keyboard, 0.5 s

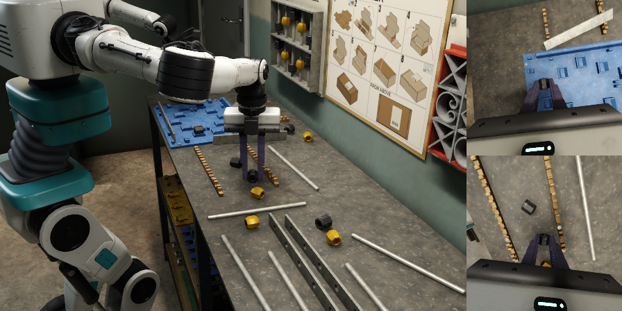R 36 530 999, 0 100 0, 100 0 -9, 25. L -134 495 1526, 35 93 11, 29 0 -96, 26. Base. Camera 552, -1 43 90, 100 2 0

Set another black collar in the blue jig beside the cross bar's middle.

R> x25 L> d1 f24 x10
